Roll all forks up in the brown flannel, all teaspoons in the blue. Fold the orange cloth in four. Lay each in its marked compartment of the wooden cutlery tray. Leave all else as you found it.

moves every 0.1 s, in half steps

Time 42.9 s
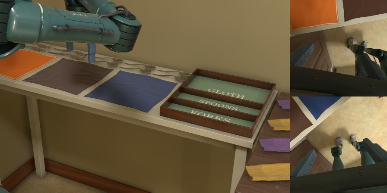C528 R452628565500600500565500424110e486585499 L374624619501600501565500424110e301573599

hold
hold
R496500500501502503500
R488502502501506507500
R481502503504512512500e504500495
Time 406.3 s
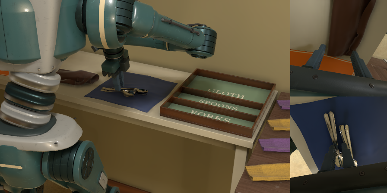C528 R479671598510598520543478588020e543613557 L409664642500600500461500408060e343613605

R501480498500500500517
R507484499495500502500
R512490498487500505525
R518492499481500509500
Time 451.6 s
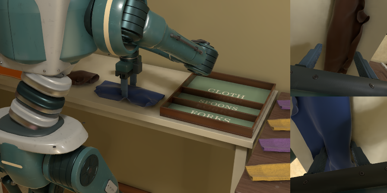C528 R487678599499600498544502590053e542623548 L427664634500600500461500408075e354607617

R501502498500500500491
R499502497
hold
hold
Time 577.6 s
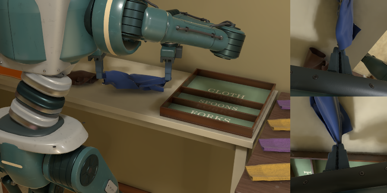C528 R522665604498600500518501598003e558606537 L462666608501600499482500402003e388605624

R512498507501498498500 L491502496
R513500505501498498500 L489502495501496503500
R513500505500498496500
R514500503 L490502498
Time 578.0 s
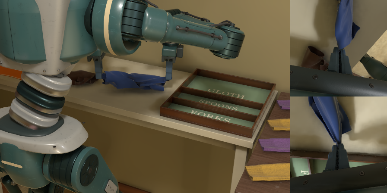C528 R522665605498600500515501599003e557606538 L461666607502600500485500401003e387605624

L489502500498498504500
hold
hold
R509498499501500498500
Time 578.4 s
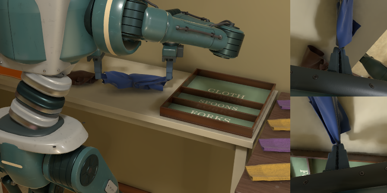C528 R523665606498600500515501599003e557606538 L461666607502600499486500401003e387605624

hold
hold
hold
R510500502 L493502497
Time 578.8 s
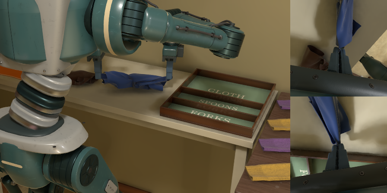C528 R523665606498600500514500599003e557605538 L461666607502600499486500401003e387605624

R512500503
R513500505500500496500 L491502496500498504500
R515498506500498496500 L489502495
R515498506 L488502497499498502500
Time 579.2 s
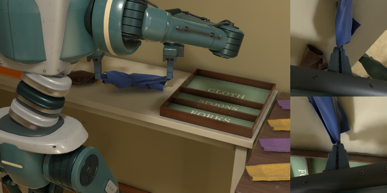C528 R523665607498600500513501599003e557605539 L461666606501600500486500401002e387606624

R515500506502498496500 L486502497499496502500
R517500507 L486502497500496504500
R517500505500500496500
hold
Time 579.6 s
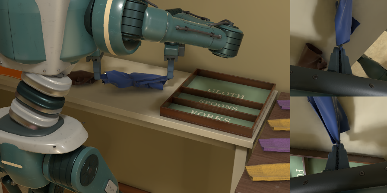C528 R524666608497600500511501599003e557605540 L460666606502600500489500401002e386606624

hold
hold
hold
R517498505500500494490 L486504497500498506490
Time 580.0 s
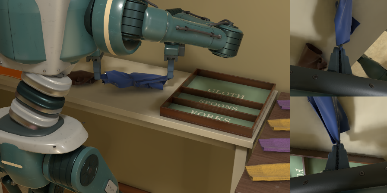C528 R524665608497600500510501599003e557605540 L460666606502600500489500401002e386606624

R520498508 L485504494
R522500509500500494500 L483504493498498504500
R525500508500498494500 L483502495498496504500
hold
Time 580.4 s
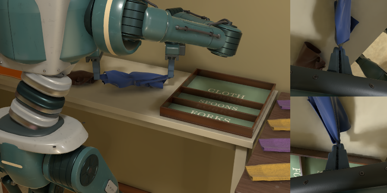C528 R524665610497600499508501600002e556605541 L460666605504600500492500400002e385606624

L484504498
hold
hold
hold
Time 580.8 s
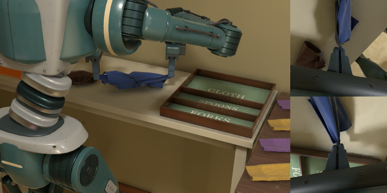C528 R525665610497600499507501600002e556605541 L460666605503600500492500400002e385606624

R522498505 L484504496500500506500
R523498507502500494500 L483504495500498506500
R525500508 L481504494500496506500
R527500509500500494500 L481504494
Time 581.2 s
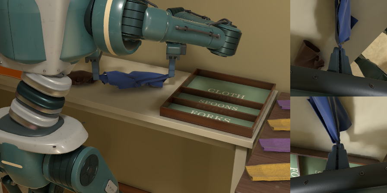C528 R525665611496600500506501600002e556605541 L459666604504600500494501400002e385606624

L481504494
hold
hold
hold
hold
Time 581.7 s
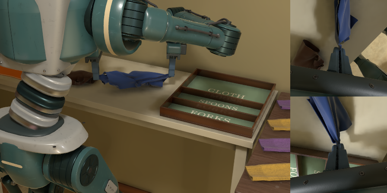C528 R525665611496600499505501600002e556605542 L459666604504600500494501400002e384606624

R523500501501506492505 L484506498499502508505
R520500498501508492500 L486506498499504508500
R513500495501510492500 L492506499499506508500
R507498494501512492500 L496506500499510508500
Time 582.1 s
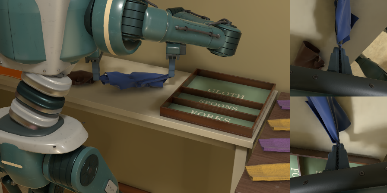C528 R525665611497600500509500600003e556605541 L460666604502600500491500400003e385606624

R501498492500514494500 L497506501498512506500
R496500488500514496500 L501506503498514504500
R495500487500514496500 L503506503501514503500
R493500486501514498500 L504504506501512503500
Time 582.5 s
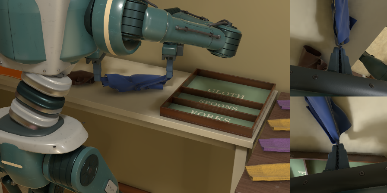C528 R523665608499600500519500598003e556606541 L460668605500600500481500402003e387606624

R494500482501514498500 L504504510500512500500
R494500478501512498500 L504504512500514500500
R493500475500514500500 L503504514500514500500
R492500473500514500500e509496482 L505502515500514500500
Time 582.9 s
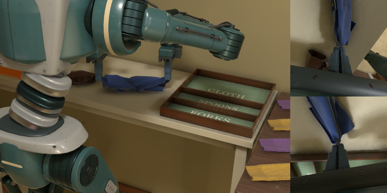C528 R522665604499600500527500596003e557606538 L461668608500600500473500404003e388606624

R493500469500514500500e510494480 L504502517500514500500
R493498469500514500500 L504502517500514500500
R493500469500514500500 L504504517500514500500
R492500471500512500500 L504504517500512500500
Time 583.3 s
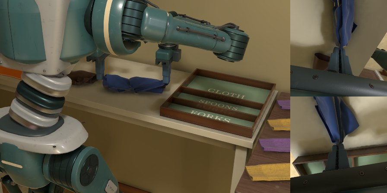C528 R520665597500600501538500592003e559606533 L462669612500600500462500407003e388605624

R494500474498510499500 L502504516500510500500
R496500479498510499500 L502504512500510500500
R498500484 L501504509
R499500491500504500500 L501504507500504500500
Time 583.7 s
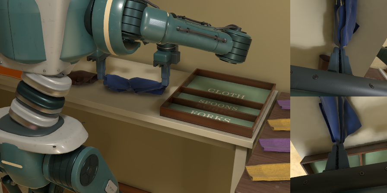C528 R519665592500600500543500590003e560606530 L462670614500600500457500410002e389605625

R500500496 L501508503
R498502499 L501512498
R497504503 L501514498
R496506505 L503516499
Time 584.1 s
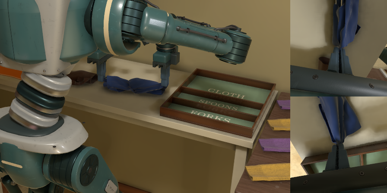C528 R519666592500600500544500590003e560606530 L463672614500600499456499410003e389606624

R496504505 L503514499
R496502505 L501508498
R497500507500498500500 L500502500
R498498514500494500500
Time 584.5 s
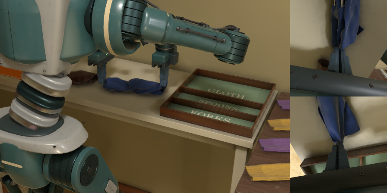C528 R518666594500600500543500590003e560607531 L463674614500600500456499410003e389607624

R502494522500488500500
R506492528502484501500 L500500500
R506492533502482501500
R505494535500480500500
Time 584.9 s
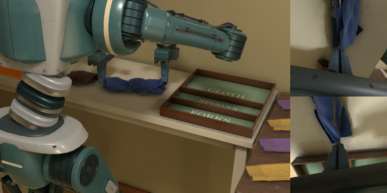C528 R519665601499600500531500595003e558606535 L463674614500600500456500410003e389607624

R505494535500478500500
R503496534500478500500
R500502532500476500500
R497508533500474500500
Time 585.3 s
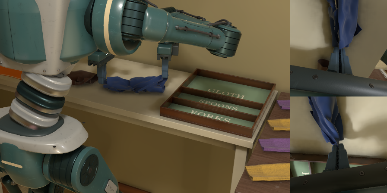C528 R519665608499600500514500599003e556606541 L463674614500600500456500410003e389607624

R494512536500474500500
R492516536501472498500
R491520533501472498500
R492520531502476501500
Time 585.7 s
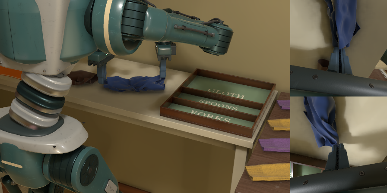C528 R518668615500600500495500600003e551607548 L463674614500600500456500410003e389607624

R493514523502482501500
R497510514500488500500
R497504507500494500500
R499502502500498500500
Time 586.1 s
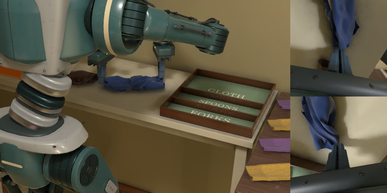C528 R516670618499600500485500599003e549608551 L463674614500600499456499410003e389607624

R500500500
hold
hold
hold
hold
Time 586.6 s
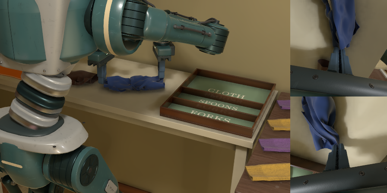C528 R516670618500600500485500599003e549608551 L463674614500600499456499410003e389607624

hold
hold
hold
hold
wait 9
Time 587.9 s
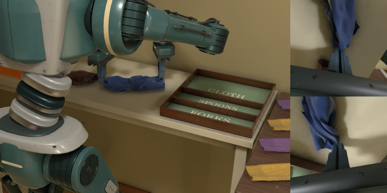C528 R516670618500600500485500599003e549608551 L463674614500600499456499410003e389607624

hold
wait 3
R497494501
R495486502501498503500
R490476503502498505500
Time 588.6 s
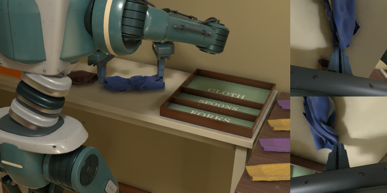C528 R515668619498600501484499599003e549607551 L463674614500600499456499410003e389607624

R488468504502500505500
R483464504502500505500
R481466505502500505500
R481474505504500506500e502488505
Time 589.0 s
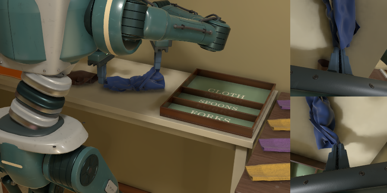C528 R512661620494600503485497599003e550605551 L463674614500600499456499410003e389607624

R480482507503500508500 Le501494503
R481492509501500507500
R478498512504498506500
R475502514504496506500
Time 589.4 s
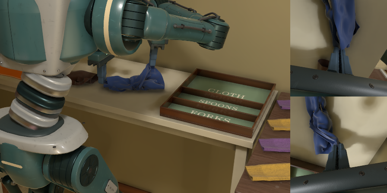C528 R508659621490599505484494599003e549605552 L463674614500600500456500410003e390606624

R474502515504494506500
R473504517504492506500
R473504517504492506500
R475504518505494504500
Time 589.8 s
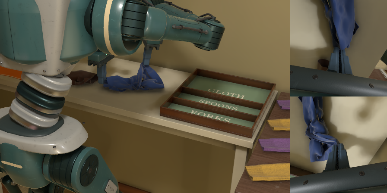C528 R501660625485599507479490597003e546606555 L463674614500600500456500410003e390606624

R479504515504494502500
R481510516502494501500
R483518519500494500500
R485526522502492501500
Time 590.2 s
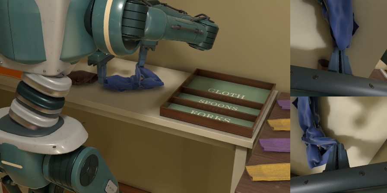C528 R497663629484598507475489596003e543607559 L463674614500600500456500410003e390606624

R488530523503492499500
R489534521503494499500
R490532520501494498500
R494526515
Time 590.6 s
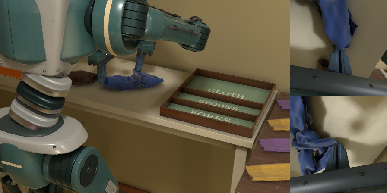C528 R495670634484598507470488595003e537610562 L463674614500600500456500410003e390606624

R496516509502496501500
R498508504502498501500
hold
hold
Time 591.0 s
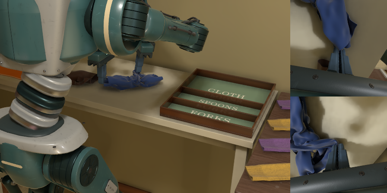C528 R495672635484598508469488594003e536611563 L463674614500600500456500410003e390606624

hold
hold
hold
hold
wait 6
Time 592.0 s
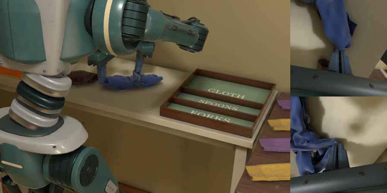C528 R494671635484598508469488594003e536611563 L463674614500600500456499410003e390606624

hold
hold
hold
hold
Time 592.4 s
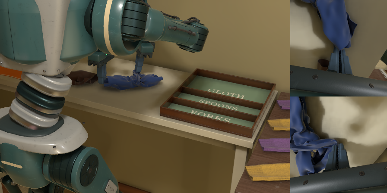C528 R495671635484598508469488594003e536611563 L463674614500600500456499410003e390606624

hold
hold
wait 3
R498506499
R494512498
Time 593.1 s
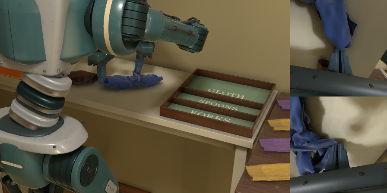C528 R494672634484598508469488594003e536611563 L463674614500600500456500410003e390606624

R489516495
R488516497500500500510
R492512499500500500504
R496506498
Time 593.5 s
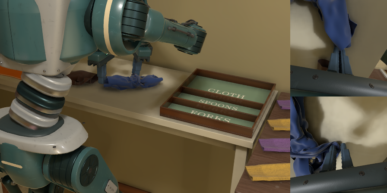C528 R492675634484598508469488594008e535613563 L463674614500600499456499410003e390606624

R499500497500500500497
R500498500500500500511
R502494501
R502488501500500500504
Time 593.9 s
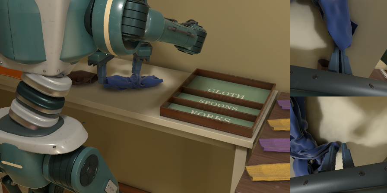C528 R492674634484598507469488594017e535613563 L463674614500600499456499410003e390606624

R502474501
R501462503
R502460501
R503468499500500500510
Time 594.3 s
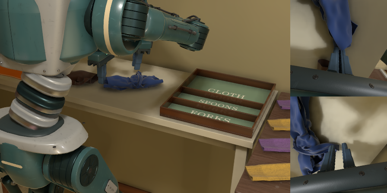C528 R493667634484598508469488594021e536610563 L463674614500600499456499410003e390606624

R507478492498504499500e512484498
R514488486497508497509
R522494477496514494500
R526494468495520491509
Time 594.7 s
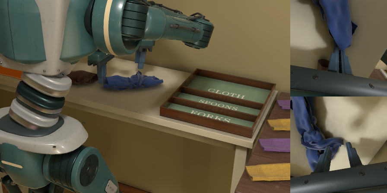C528 R496664630488599507477491597039e540607561 L463674614500600499456499410003e390606624

R531494461491524490500
R532494459491526490508
R531496461493526491500
R528498464493522491509
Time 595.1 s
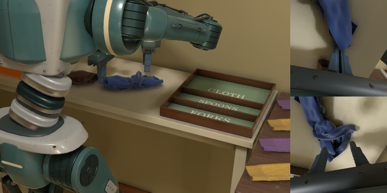C528 R503663621496600503495497600055e545607557 L463674614500600499456499410003e390606624

R521498474494516493500
R513498484496512494500
R507500492
hold
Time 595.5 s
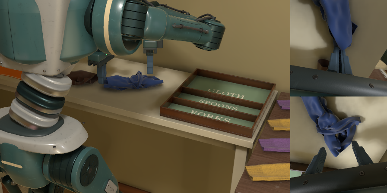C528 R506663618500600500502500600060e547606555 L463674614500600499456499410003e390606624

hold
hold
R500500500500500500496
R503502497
R509504495500502500496
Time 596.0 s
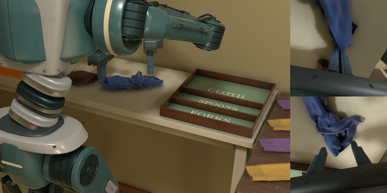C528 R506663618500600500502500600056e547606554 L463674614500600499456499410003e390606624

R516506493500504500500
R521508491500504500496
R522510489500504500500
R519512491500504500496
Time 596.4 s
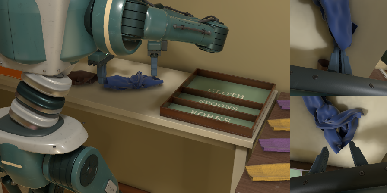C528 R510665616500600500505500600048e549607551 L463674614500600499456499410003e390606624

R514512493500504500500
R509514495500502500496
R503518499
R502522501500500500496
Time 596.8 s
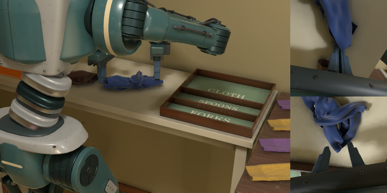C528 R512668615500600500507500600040e550608550 L463674614500600500456500410003e390606624

R500524500
R500524500500500500496
R500520500
R500514500
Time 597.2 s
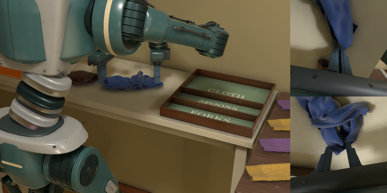C528 R513673615500600500507500600032e549610549 L463674614500600500456500410003e390606624

hold
R500502500
hold
R500500500500500500497
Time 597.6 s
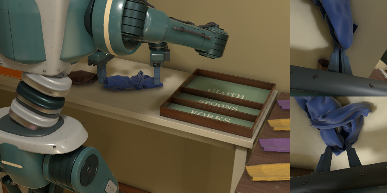C528 R513674615500600500507500600032e549610549 L463674614500600499456499410003e390606624

hold
R500500500500500500497
hold
R500500500500500500497
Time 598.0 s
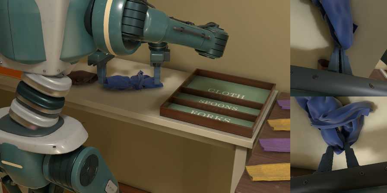C528 R513674615500600500507500600026e549610549 L463674614500600499456499410003e390606624

hold
R500500500500500500497
hold
R500500500500500500497
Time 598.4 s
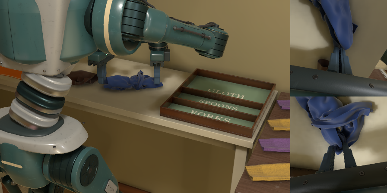C528 R512674615500600500507500600020e549610549 L463674614500600499456499410003e390606624

hold
R500500500500500500497
hold
R500500500500500500497
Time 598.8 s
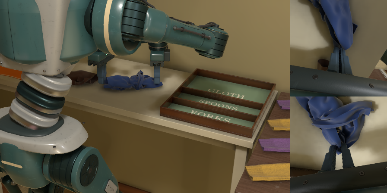C528 R512674615500600500507500600014e549610549 L463674614500600499456499410003e390606624

hold
R500500500500500500497
hold
R500500500500500500497
